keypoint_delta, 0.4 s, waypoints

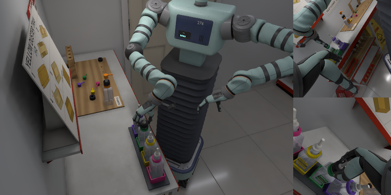R -1 706 650, 1 100 -1, -95 0 -30, 30, tips 13 18 105, 18 61 105, 4 60 104. L 304 697 726, 0 100 0, 100 0 4, 81, tips 13 10 103, 18 -89 104, 3 -90 105. Base. Camera 879, 1 65 76, 100 -1 0

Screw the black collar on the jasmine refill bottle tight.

R501500501483501488512501516t503516496i499489498m500495500 L499500501501499500501500499 B500500500
